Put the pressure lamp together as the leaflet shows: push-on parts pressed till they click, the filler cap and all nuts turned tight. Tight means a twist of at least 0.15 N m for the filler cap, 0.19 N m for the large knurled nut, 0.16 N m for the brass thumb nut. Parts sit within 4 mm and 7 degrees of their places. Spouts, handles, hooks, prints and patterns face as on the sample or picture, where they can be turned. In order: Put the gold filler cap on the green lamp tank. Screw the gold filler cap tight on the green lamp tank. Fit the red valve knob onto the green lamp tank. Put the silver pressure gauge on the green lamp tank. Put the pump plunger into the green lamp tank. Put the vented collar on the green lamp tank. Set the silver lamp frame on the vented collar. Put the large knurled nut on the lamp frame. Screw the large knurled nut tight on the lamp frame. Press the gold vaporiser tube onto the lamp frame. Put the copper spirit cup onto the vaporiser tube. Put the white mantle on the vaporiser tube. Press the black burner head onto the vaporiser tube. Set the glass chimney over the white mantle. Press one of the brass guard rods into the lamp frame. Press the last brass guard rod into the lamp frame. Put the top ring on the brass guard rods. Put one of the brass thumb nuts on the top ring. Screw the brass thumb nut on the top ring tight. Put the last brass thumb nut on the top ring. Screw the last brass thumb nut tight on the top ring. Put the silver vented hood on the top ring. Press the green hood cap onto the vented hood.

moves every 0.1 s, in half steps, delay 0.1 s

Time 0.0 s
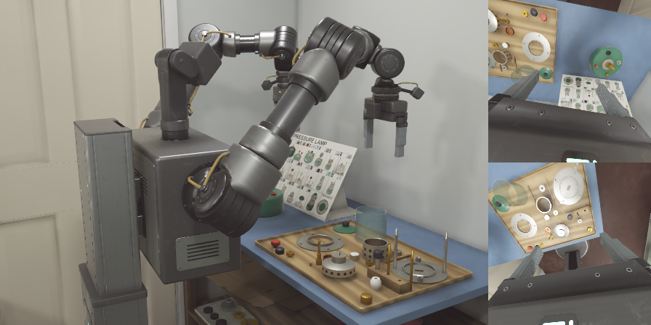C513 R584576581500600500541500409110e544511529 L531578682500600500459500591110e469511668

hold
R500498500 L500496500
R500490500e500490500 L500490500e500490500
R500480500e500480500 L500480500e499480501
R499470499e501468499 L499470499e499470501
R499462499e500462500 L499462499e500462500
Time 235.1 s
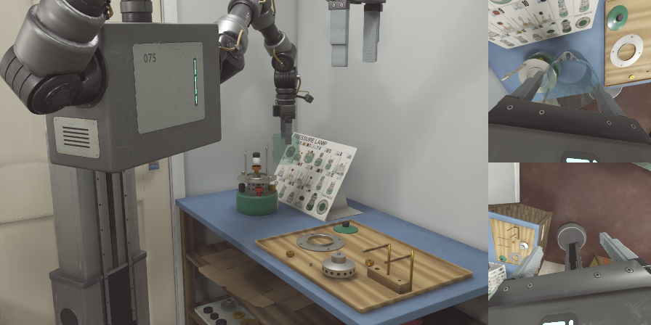C513 R538514448500600500448500415110e473449450 L528591712500600499507499400095e501476671

L414440582
L420442576
L432454563
L449470548
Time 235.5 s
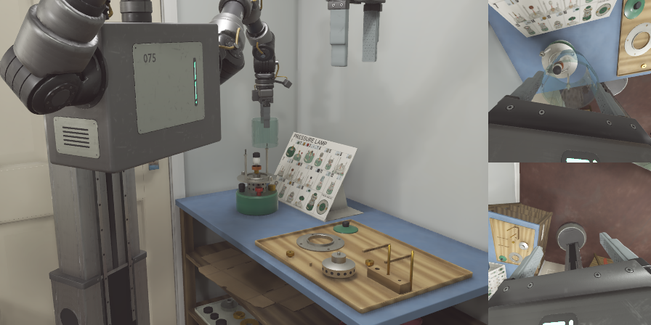C513 R538514448500600500448500415110e473449450 L513581726500600499507499400095e495474671

L470494529
L483512515
L494514503
hold
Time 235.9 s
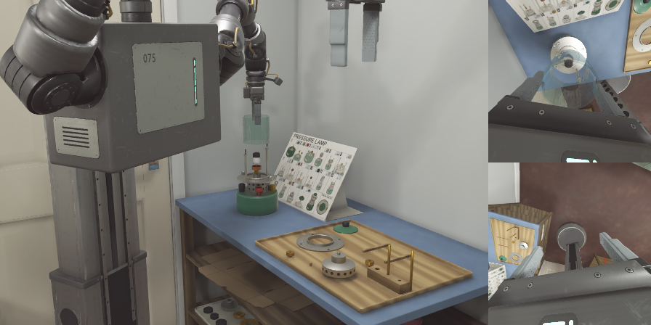C513 R538514448500600500448500415110e473449450 L507581731500600499507499400095e492477673

hold
hold
hold
L499496499
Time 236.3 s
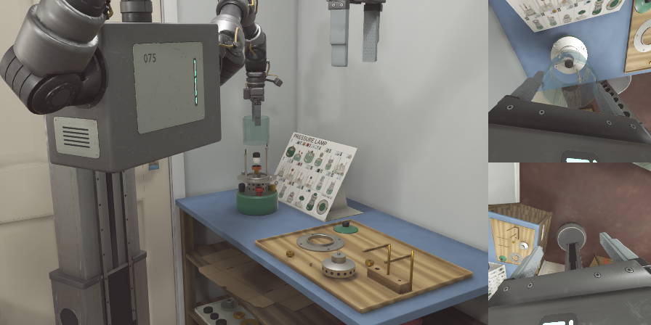C513 R538514448500600500448500415110e473449450 L507581731500600499507499400095e492478673

L500506500
L501520501
L501540501
L500556500
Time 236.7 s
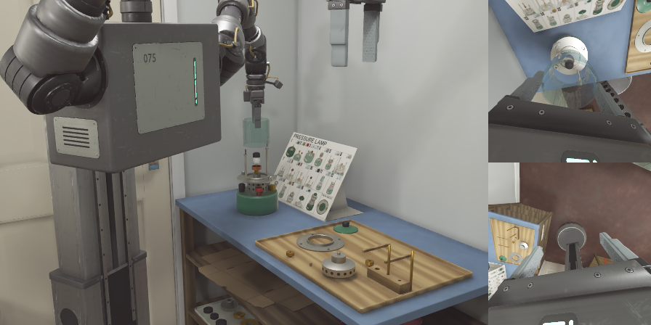C513 R538514448500600500448500415110e473449450 L508584732500600499507499400095e492479674

L499568499
L499572499
L499570499
L500568497
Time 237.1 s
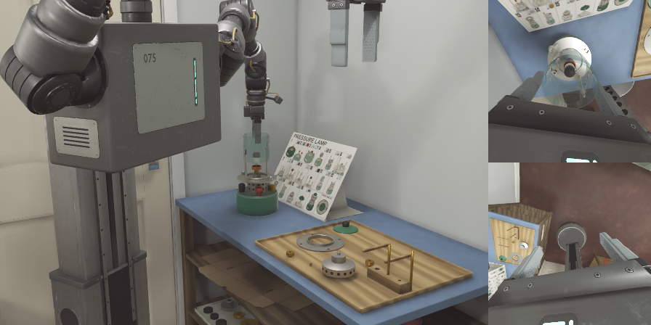C513 R538514448500600500448500415110e473449450 L507599732500600499507499400095e493489678

L500558497
L499542499
L499528499
L497520497
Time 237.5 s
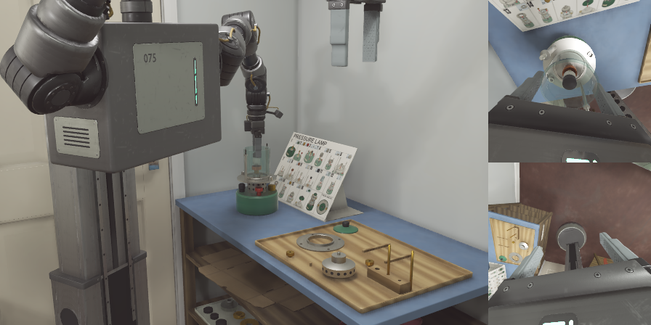C513 R538514448500600500448500415110e473449450 L508611732500600499507499400095e494499680

L500512497
hold
hold
hold
L499502499500500500510
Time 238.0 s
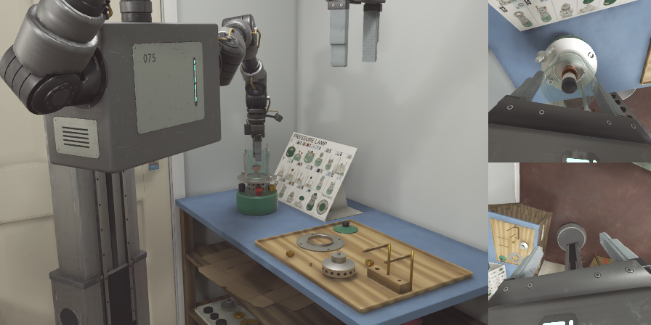C513 R538514447500600500448500415110e473449450 L508613732500600499507499400095e495502681

hold
hold
hold
L500496500e493500502
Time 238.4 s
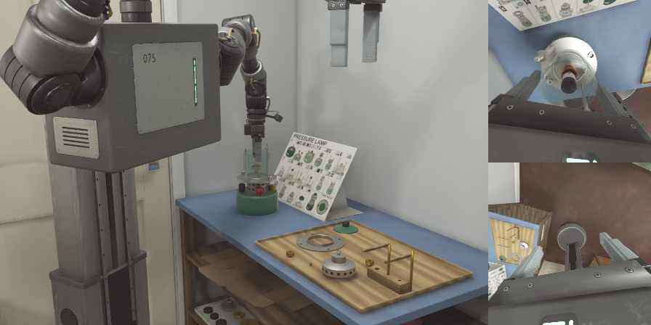C513 R538514447500600500448500415110e473449450 L507614732500600499507499400105e494502681

L500480500
L500460500
L499440499500502500500
L500432494500504500500
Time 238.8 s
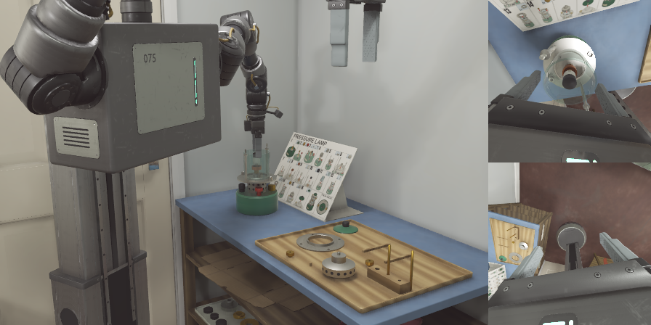C513 R538514448500600500448500415110e473449450 L508609732500600500507500400105e493499680

L507442481500506500500
L517464464500506500460
L532490437500508500460
L546508414500512500460
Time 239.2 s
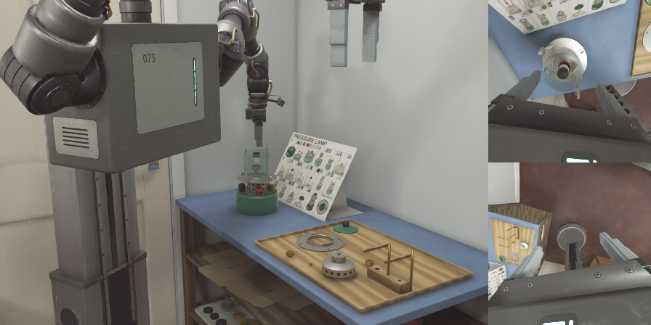C513 R538514447500600500448500415110e473449450 L510599727499600500503500400104e493488677

L554520394499514499460
L558522384499514499460
L559522380500514500460e524486489
L559522380499516501468
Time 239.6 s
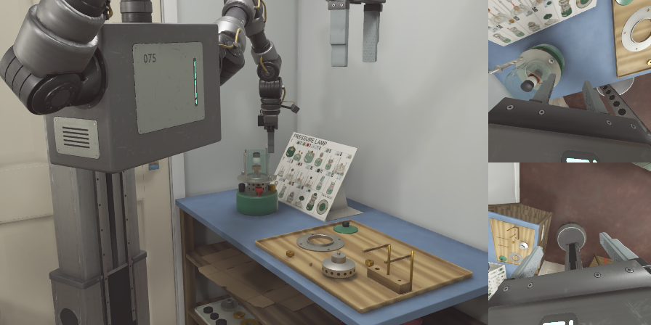C513 R538514447500600500448500415110e473449450 L523603702500600500492500400038e499480673

L560524381499516501500
L559524382500516500500
L560524378499516499500
L560522378499514499500
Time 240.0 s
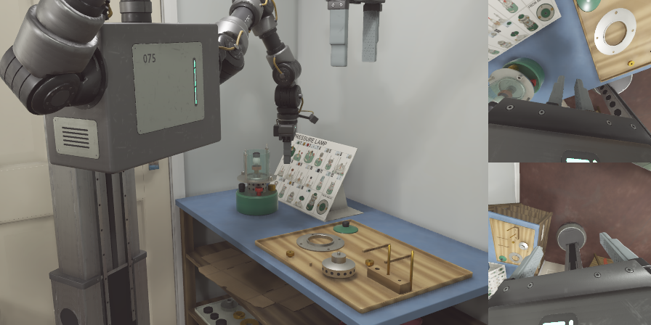C513 R538514448500600500448500415110e473449450 L533607681499600500482500402021e505481672

L560522381500514500500
L559524380500516500500e552552500
L560524378500516500500e555564500
L560524381499514499500e559574496
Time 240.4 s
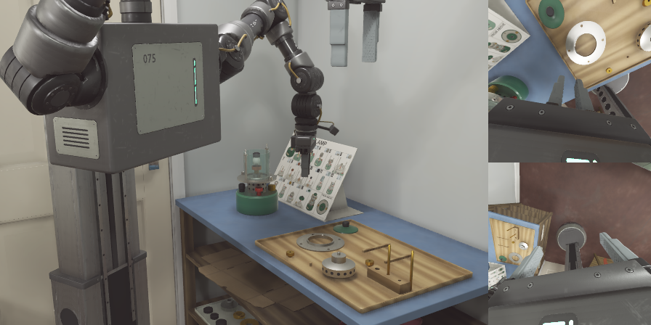C513 R538514447500600500448500415110e473449450 L546612656500600500472500404021e515488672

L560524381500514500500e565588493
L560524381500516500500
L562522380500516500500
L560524378500516500500
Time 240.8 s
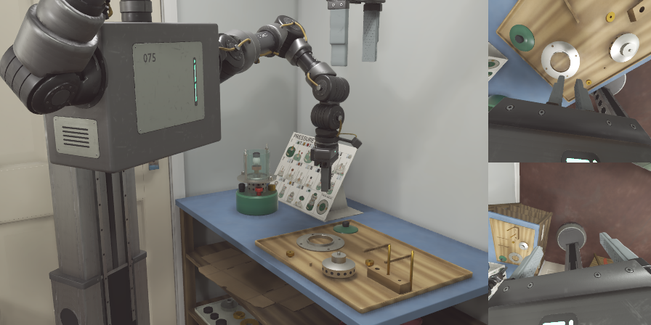C513 R538514448500600500448500415110e473449450 L558617632500600500462500408021e528505670

L560524378500516500500
L560524381500514500500
L559524380500514500500e578600412
L558522381500516500500e581566400
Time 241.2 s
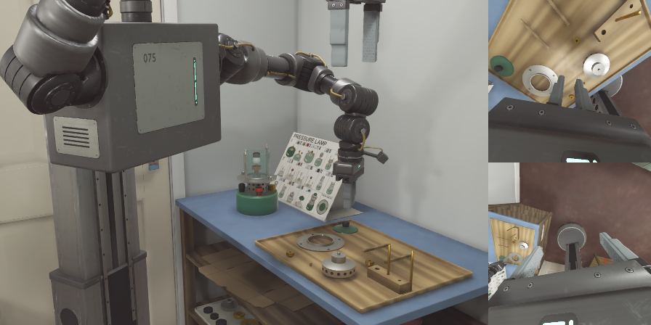C513 R538514448500600500448500415110e473449450 L571622607499600500452499412021e543532660

L559520380501516499500e583534392
L558522384501514499500e578514389
L552520395501514499500e567500395
L544518413500512500500e553490409
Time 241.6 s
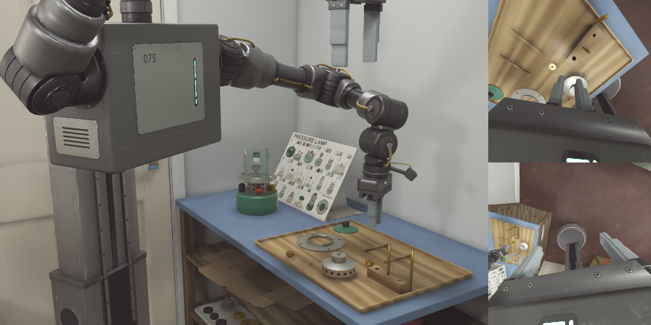C513 R538514447500600500448500415110e473449450 L583627583499600500443500418021e559541638

L528522444500508500500e534488438
L516524471e517494464
L504518490499502499500e507500484
hold
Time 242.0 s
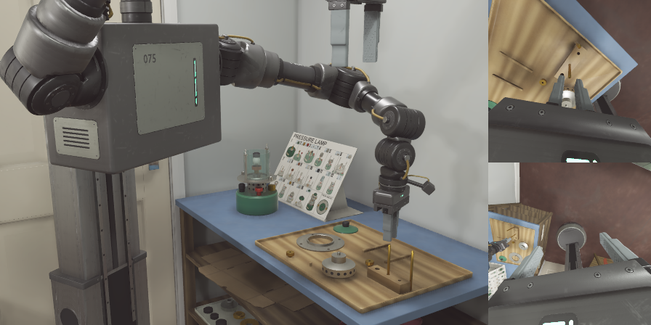C513 R538514447500600500448500415110e473449450 L588631572499600501439500421021e568539624

hold
hold
hold
L500516500
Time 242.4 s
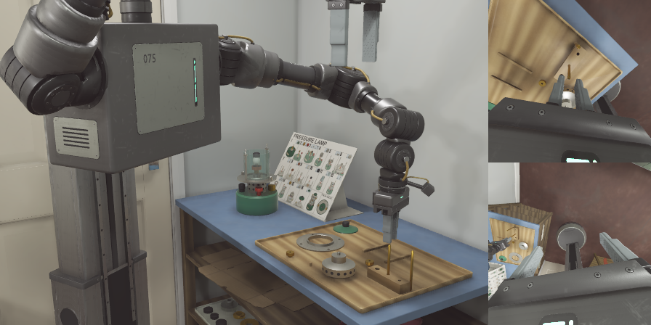C513 R538514447500600500448500415110e473449450 L588631572500600500439500421021e568539623

L501532501
L500540503
L500536500
L500526500
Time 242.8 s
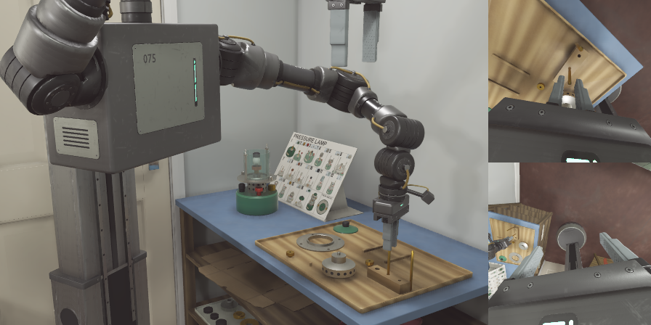C513 R538514447500600500448500415110e473449450 L588638572500600500439500421021e567542622

L500512500
hold
hold
hold
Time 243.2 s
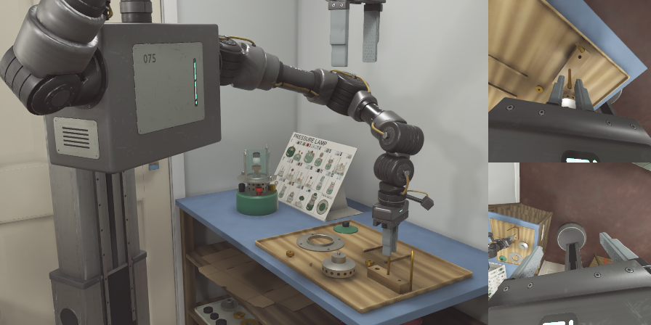C513 R538514447500600500448500415110e473449450 L588640572500600500439500421021e567544622

L500500500500500500479
hold
hold
hold
hold
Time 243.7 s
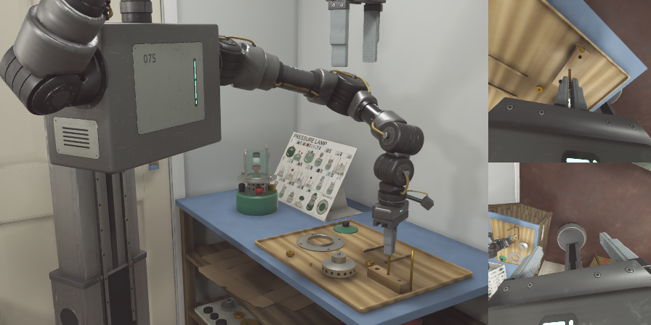C513 R538514447500600500448500415110e473449450 L588640572500600500439500421005e567544622

hold
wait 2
L500480500
L500462500
L500444500
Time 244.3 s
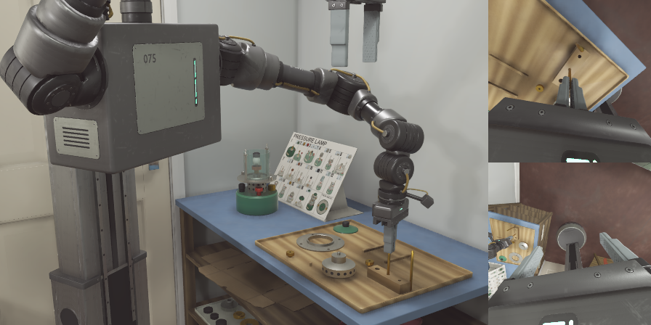C513 R538514447500600500448500415110e473449450 L588638572500600500439500421005e567543622

L499438501e506462508
L492446517e501454523
L481460540e490462540
L468474569e472472567
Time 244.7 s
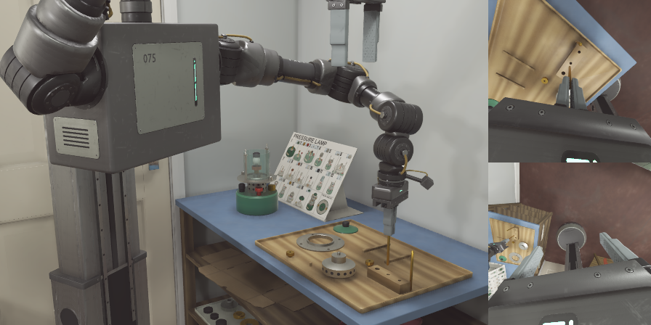C513 R538514447500600500448500415110e473449450 L587627574500600500438500421005e568536625

L456480593
L448482613
L444480620
L444478620
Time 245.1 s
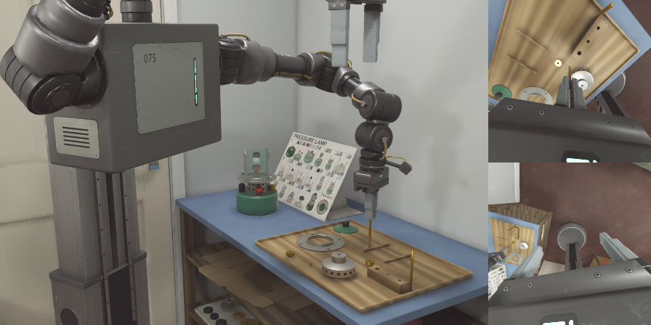C513 R538514448500600500448500415110e473449450 L578623594500600500439500421005e559530642

L444480620
L444480620
L444480620
L444478620
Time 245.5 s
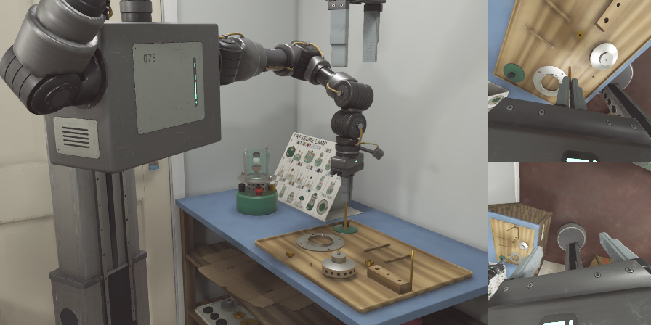C513 R538514447500600500448500415110e473449450 L567618619500600500439500421005e541523663

L442480622
L444478623
L444478620e392456541
L447478620e395462533
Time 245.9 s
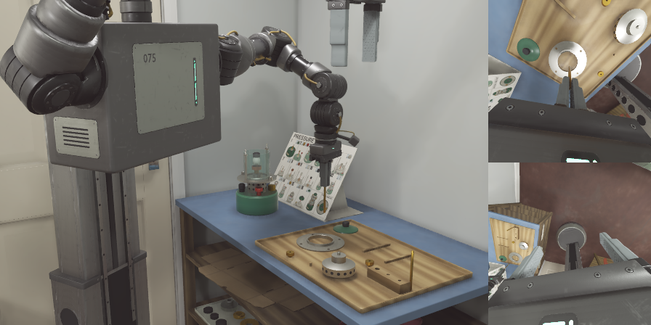C513 R538514448500600500448500415110e473449450 L555614644500600500438500421005e519513675

L445480619e400464524
L444480623e411462515
L444480623e420466509
L444480620e434470503
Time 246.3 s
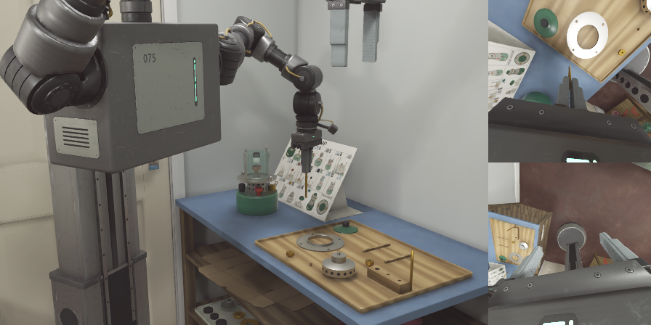C513 R538514447500600500448500415110e473449450 L544610669500600500439500421005e498505681

L444480620e442472500
L445478622e452478498
L442478622e463484498
L444480620e474486498
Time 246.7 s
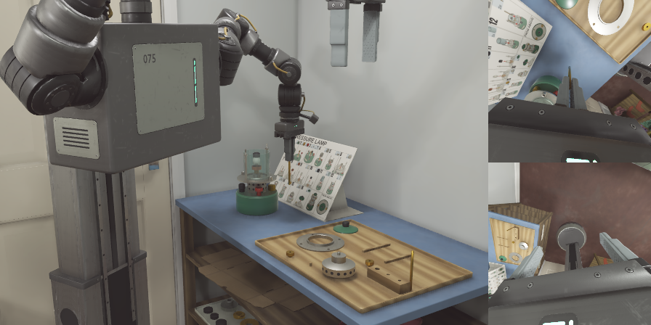C513 R538514447500600500448500415110e473449450 L533606694500600500438500421005e486499681

L447480617e490492499
L453482602
L464488582
L476502554
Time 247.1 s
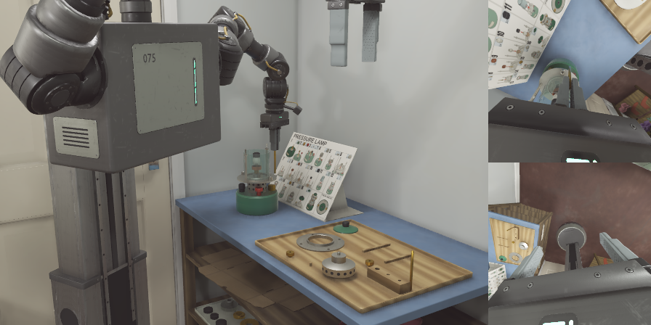C513 R538514448500600500448500415110e473449450 L522602716500600499439500421005e483498681

L487514529
L493514510
L499506501
hold
